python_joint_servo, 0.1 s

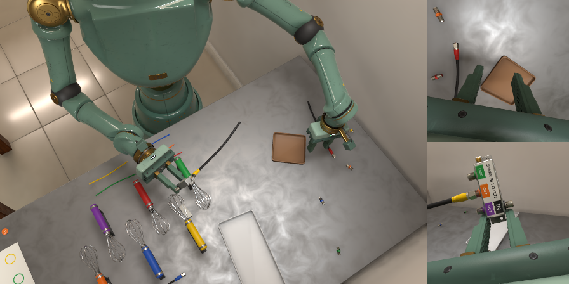R joints 18 14 -40 101 5 -17 12, 528 13 224, 79 61 -2, 60 -78 19, 25. L joints 22 52 -11 86 94 -110 45, 448 466 119, 12 -11 -99, 9 -99 12, 44. Torso joints 403. Base. Camera 896 43 1337, -40 7 -92, 19 98 0
right.servo_j([0.319, 0.241, -0.692, 1.766, 0.087, -0.293, 0.212])
right.gripper.move(0.025)
left.servo_j([0.389, 0.905, -0.184, 1.507, 1.645, -1.919, 0.786])
left.gripper.move(0.044)
torso.move(0.403)
base.move(0.000, 0.000, 0.000)

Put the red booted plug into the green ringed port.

right.servo_j([0.319, 0.240, -0.691, 1.765, 0.086, -0.290, 0.212])
right.gripper.move(0.000)
left.servo_j([0.404, 0.889, -0.206, 1.347, 1.541, -1.891, 0.776])
